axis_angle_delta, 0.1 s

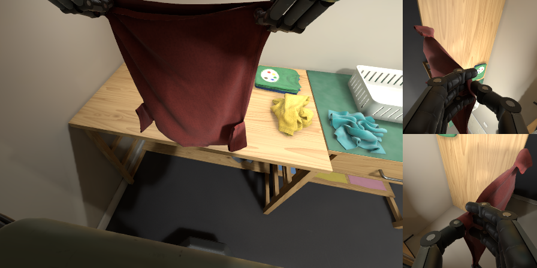R 488 -47 495, 58 34 -74, -79 0 -61, 0, tips 0 -5 143, 23 3 144, 0 10 147, -23 4 144. L 489 278 494, 59 -26 -76, 79 0 61, 0, tips 0 9 144, 23 2 144, 0 -8 148, -23 1 144. Base. Head 10 52. Camera 127 14 600, 61 11 -79, 17 -99 0

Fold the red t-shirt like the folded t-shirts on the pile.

right position: 0.0 0.0 0.0; thumb: 0.0 0.6 -0.3; index: 0.0 0.0 0.0; middle: 0.0 -0.8 -0.3; ring: 0.0 0.1 0.0
left position: 0.0 0.0 0.0; thumb: 0.0 -0.9 -0.4; index: 0.0 0.0 0.0; middle: 0.0 1.1 -0.5; ring: 0.0 0.0 0.0
base: 0.0 0.0 0.0
